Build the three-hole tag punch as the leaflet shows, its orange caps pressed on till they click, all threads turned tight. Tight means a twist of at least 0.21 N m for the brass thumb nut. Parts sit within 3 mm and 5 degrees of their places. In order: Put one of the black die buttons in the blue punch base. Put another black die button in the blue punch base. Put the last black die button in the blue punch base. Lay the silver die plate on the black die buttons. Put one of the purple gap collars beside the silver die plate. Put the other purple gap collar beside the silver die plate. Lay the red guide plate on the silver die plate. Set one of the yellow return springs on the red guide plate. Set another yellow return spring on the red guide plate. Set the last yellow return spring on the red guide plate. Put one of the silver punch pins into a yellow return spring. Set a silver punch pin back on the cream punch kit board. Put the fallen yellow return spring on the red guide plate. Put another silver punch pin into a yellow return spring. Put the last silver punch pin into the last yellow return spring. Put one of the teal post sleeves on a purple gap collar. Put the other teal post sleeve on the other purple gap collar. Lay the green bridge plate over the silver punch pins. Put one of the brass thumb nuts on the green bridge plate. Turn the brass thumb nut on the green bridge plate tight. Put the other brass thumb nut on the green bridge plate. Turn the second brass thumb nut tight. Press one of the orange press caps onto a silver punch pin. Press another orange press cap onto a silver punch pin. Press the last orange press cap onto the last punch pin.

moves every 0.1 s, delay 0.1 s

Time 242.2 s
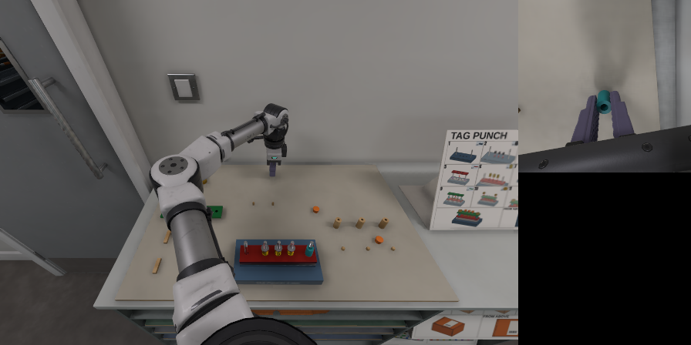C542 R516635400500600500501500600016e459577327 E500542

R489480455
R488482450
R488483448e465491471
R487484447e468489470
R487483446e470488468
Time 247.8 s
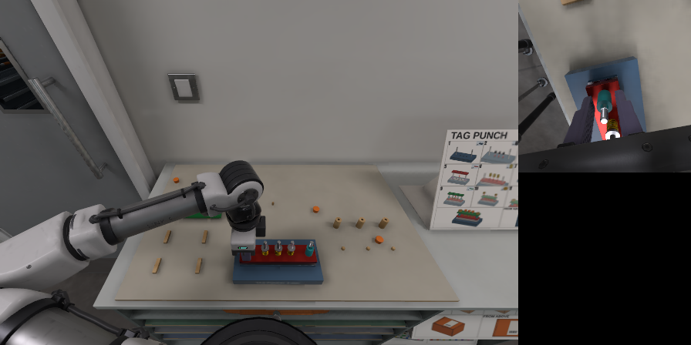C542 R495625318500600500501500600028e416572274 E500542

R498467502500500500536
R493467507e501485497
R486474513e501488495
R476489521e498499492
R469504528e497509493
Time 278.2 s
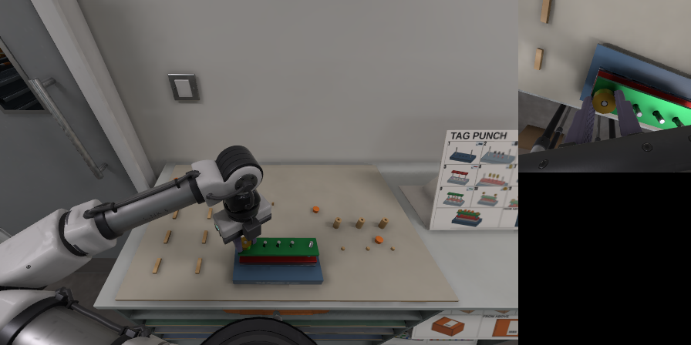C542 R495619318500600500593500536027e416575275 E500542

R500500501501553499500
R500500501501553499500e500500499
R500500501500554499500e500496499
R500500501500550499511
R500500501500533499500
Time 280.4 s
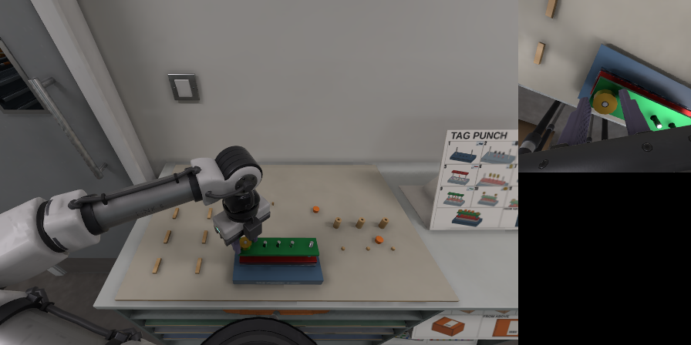C542 R495619318500600500565500576038e418558270 E500542

R500500500500446500500
R499499500500446500500e503492497
R500500500500446500500
R500500500499446500500e499504501
R500500500499447501500
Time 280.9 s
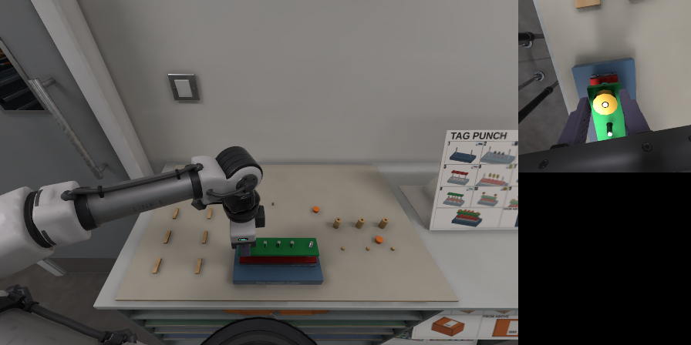C542 R495619318500600501472499596038e419553268 E500542

R500500500500447500500e500501500
R500500500500446501500e500499500
R500500500499446500500e499503501
R500500500499446500500e500501501
R500500500500446500500e501497499
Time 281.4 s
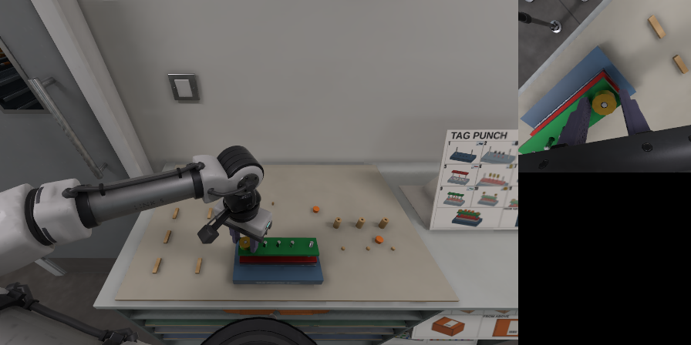C542 R495619318500600500405500530038e419553268 E500542

R500500500500446501500e500500501
R500500500499446501500e500499501
R500500500499447500500e499503501
R500500500500447500500e499501499
R500500500500446500500e499504500
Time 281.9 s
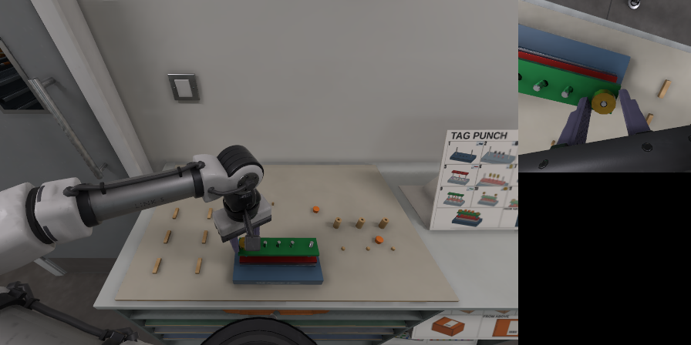C542 R495619318500600499423499437038e419553268 E500542

R500500500500446501500
R500500500500446501500
R500500499500450500462e502495497
R500500500500466500500e497507500
R500500501500488500500
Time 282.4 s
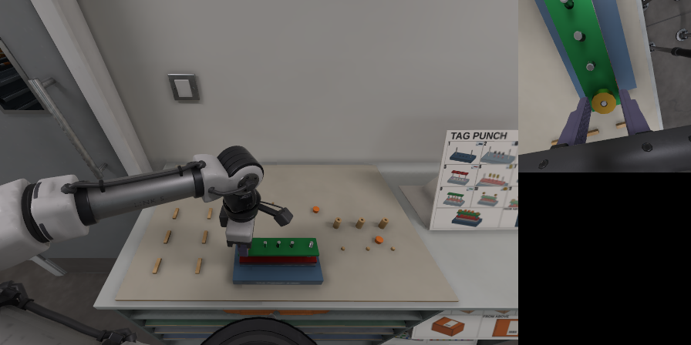C542 R495619318500600500505500400038e420551268 E500542

R500500500500518500500
R500500500500541499500
R500500500500552499500
R501500499500554500500e495520507
R501500499500554500500
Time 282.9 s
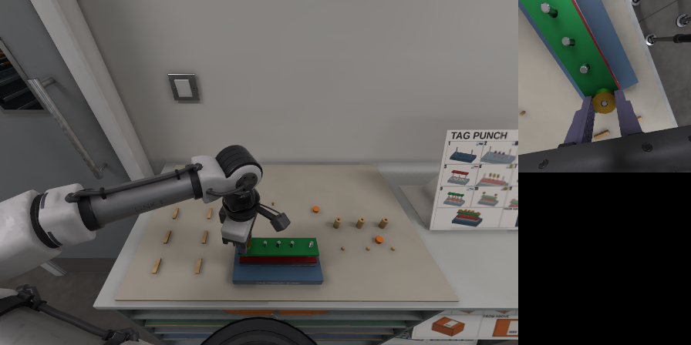C542 R495619318500600500455499411027e418560271 E500542

R501500499500554499500
R500500499500554499500
R500500499500554499500e497521504
R500500499500554499500
R500500499500554499500
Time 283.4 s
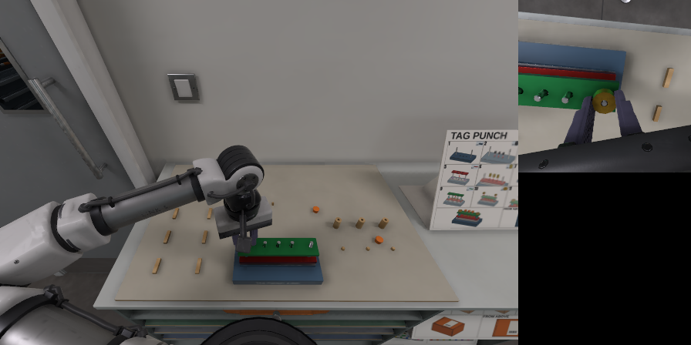C542 R495619318499600500401499489027e417571274 E500542

R500500499500554499500e499514502
R500500499500554499500e499499497
R499500499500554499500e499501497
R499500499500554499500e499509499
R499500499500554499500e499499496
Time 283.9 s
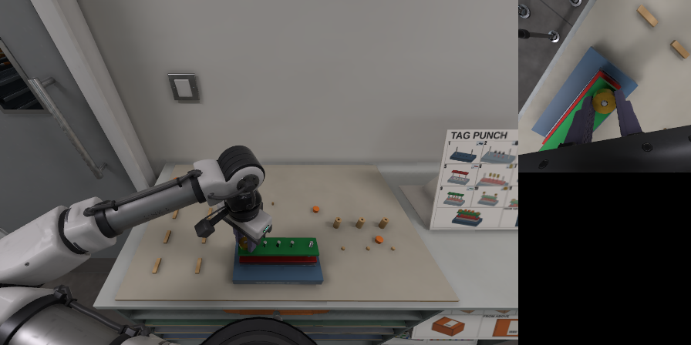C542 R495619318499600501436499577027e416575275 E500542

R499500499500554499500
R499500499500553499500e500499497
R499500500500554499500e500496497
R499500500500554500500
R499500500500554500500e499503500
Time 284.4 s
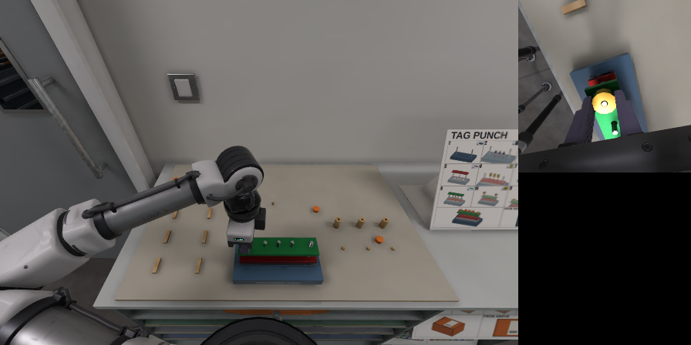C542 R495619318500600501529499596027e416575275 E500542

R499500500500553499500e500498498
R499500500500553499500e500502499
R499500501500553499500e500496498
R499500501500554499500e499498498
R499500501501554499500e501503500
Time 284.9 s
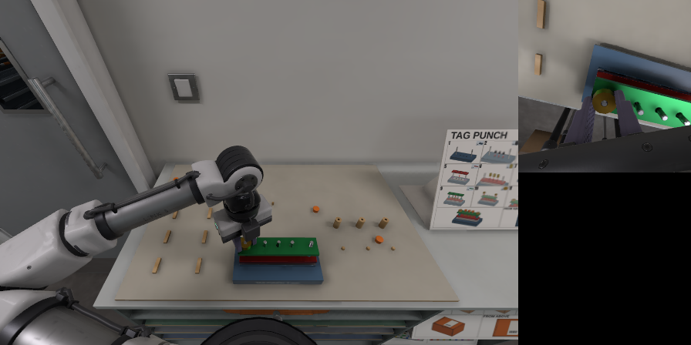C542 R495619318500600500596500529027e417574275 E500542

R500500501501554499500e499500498
R500500501500553499500e499502500
R500500501500550499511
R500500501500534499500
R500500501500515498500e500506499
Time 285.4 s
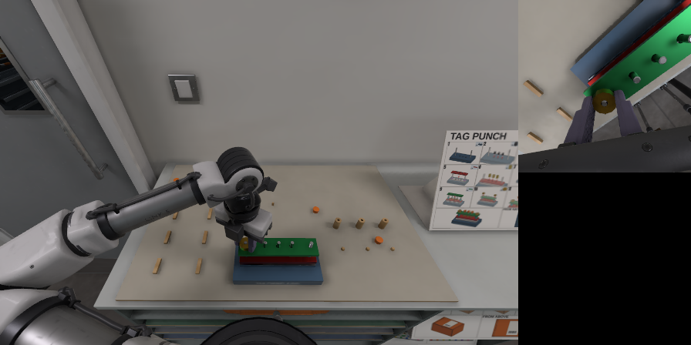C542 R495619318499600500580501440027e417578276 E500542

R501500501500504499500
R501500501500501499500
hold
hold
hold
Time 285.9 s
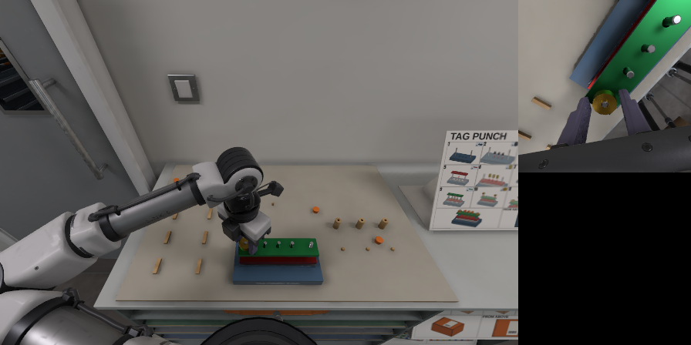C542 R495620318500600500575500434038e417579276 E500542

hold
R500500500500478500500
R500500499500456500500e500484494
R499500499500447500500
R500500499499446500500e501478493
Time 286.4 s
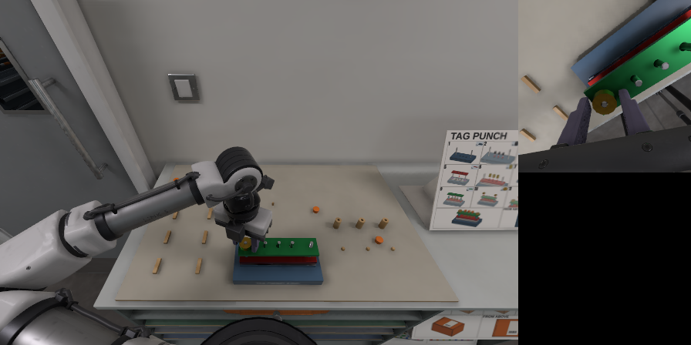C542 R495619318500600500598500479038e416573274 E500542

R500499500499446500500
R500499500500447501500e502479495
R500500500500447501500e501480494
R500500500500446500500e503477493
R499500500500446500500
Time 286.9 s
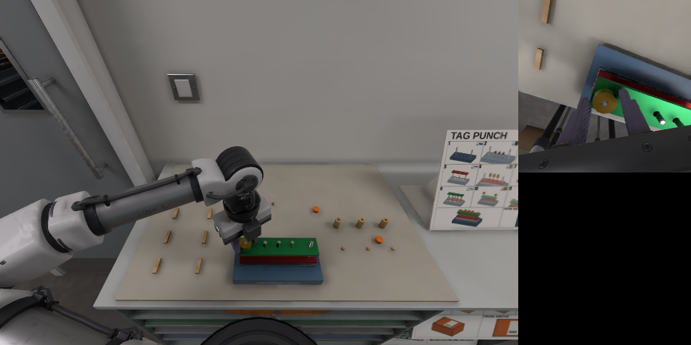C542 R495619318500600501571500570038e417562270 E500542

R499500500499446500500e505477493
R500500500499447500500
R500500500500447500500
R500500500500446501500e501494499
R500500500499446501500e500497501
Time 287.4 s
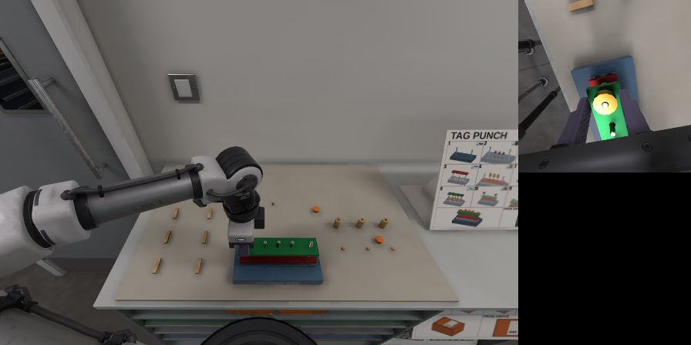C542 R495619318500600501481499598038e419553268 E500542

R500500500499447500500e499503501
R500500500500447500500
R500500500500446500500e500501500
R500500499499446501500e500499501
R500500500499447501500e499504503
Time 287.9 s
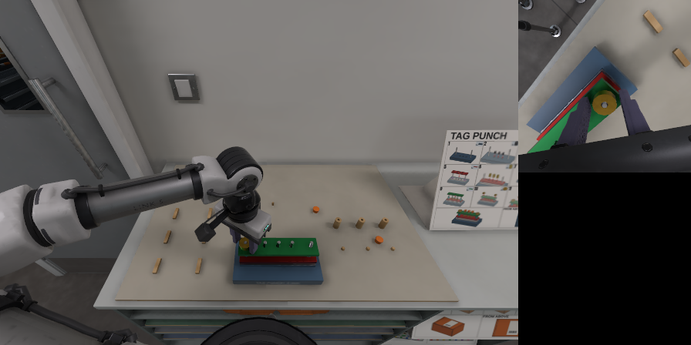C542 R495619318500600500408500538038e420552268 E500542

R500500500500447501500e499500500
R500500500500446500500e498505500
R500500500500446500500
R500500500500447500500e500500499
R500500500499447501500e500500501
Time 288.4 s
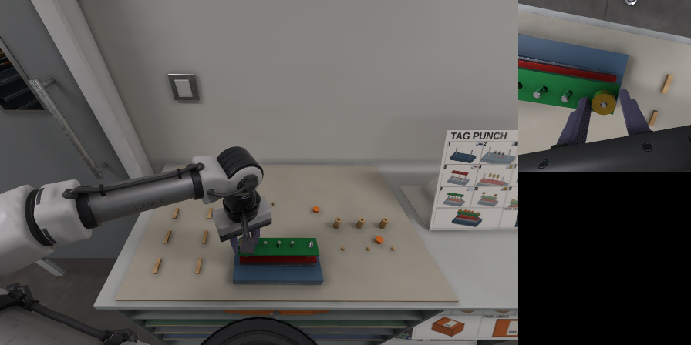C542 R495619318500600500417500444038e420552268 E500542

R500500500499446500500e499504501
R500500500500446500500e499502499
R500500500500446500500
R500500500500450501462
R500500500500467501500
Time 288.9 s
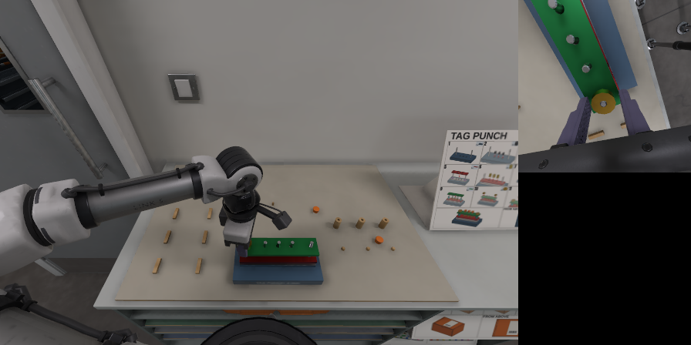C542 R495619318500600500499500400038e420550267 E500542

R500500500500489500500
R500500500500517499500
R500500500500540499500e495518505
R501500499500552500500
R501500499500555500500
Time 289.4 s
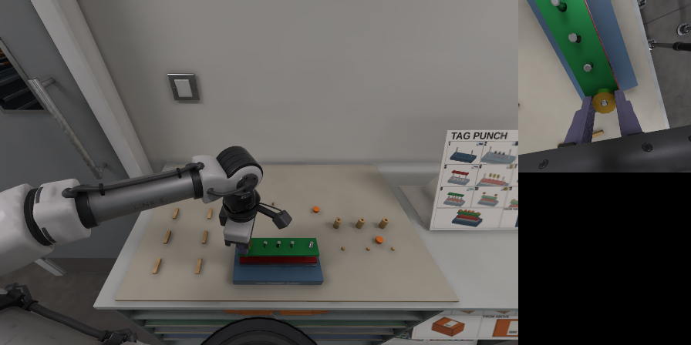C542 R495619318500600500465500407027e419554269 E500542

R501500499500555499500e495523506
R501500498500555499500
R500500498500555499500
R500500498500555499500e497523505
R500500498500555499500
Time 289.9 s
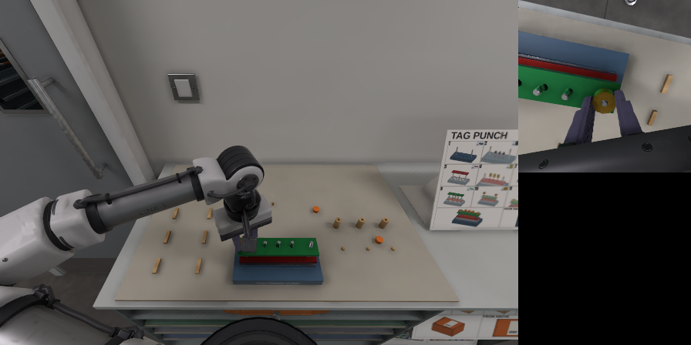C542 R495619318499600500402499478027e417566272 E500542

R500500498500555499500
R500500498500555499500e498520503
R500500498500555499500
R499500498500555499500e500510500
R499500498500555499500e500501497
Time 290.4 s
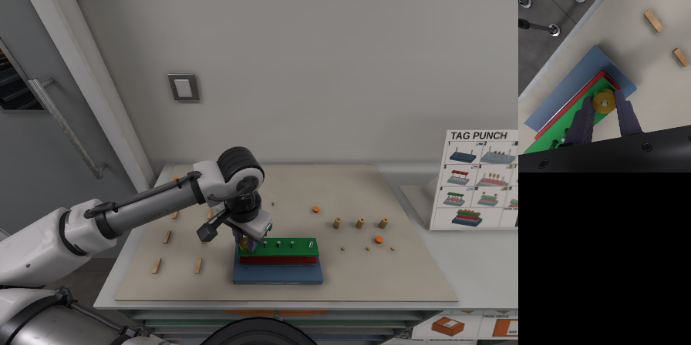C542 R495619318499600501428499570027e417575275 E500542

R499500498500554499500
R499500498500554500500e500497498
R499500499500555500500e499497498
R499500499500555500500e501506502
R499500499500555500500e499499498
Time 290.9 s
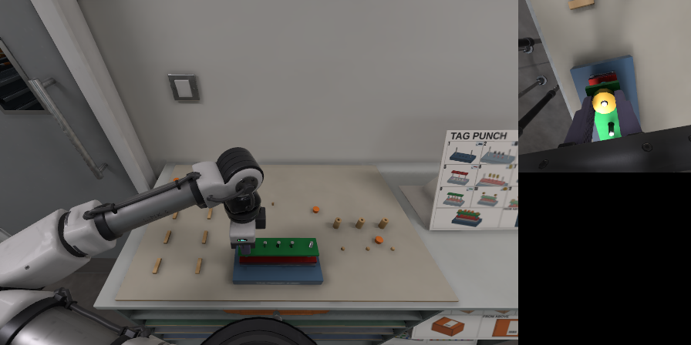C542 R495619318500600501518499598027e416576275 E500542

R499500499500555500500e499498498
R499500500500554500500e498503499
R499500500500554499500e500498498
R499500500500555499500e500501499
R499500500500555499500e499508500
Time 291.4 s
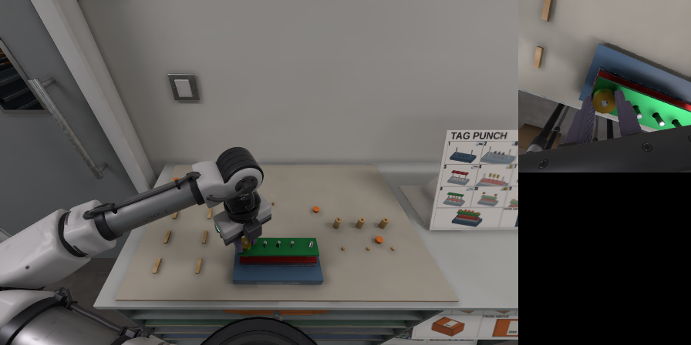C542 R495619318500600500592500539027e416575275 E500542

R499500500500554499500e500501499
R500500500500554499500e500501500
R500500500500554499500
R500500500500551499511e500518504
R500500500500534499500
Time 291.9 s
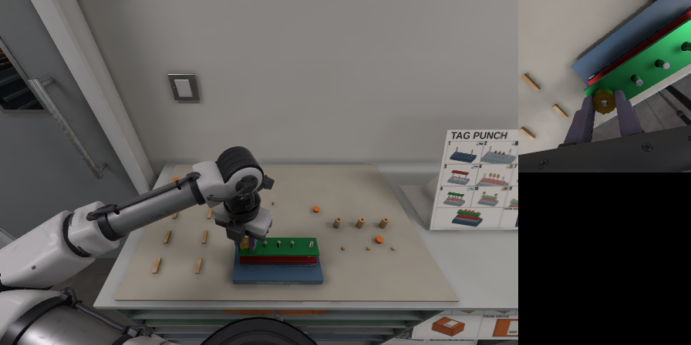C542 R495619318499600500584501446027e417579276 E500542

R501500500500515499500
R501500500500504499500
hold
R500500500500500499500
hold
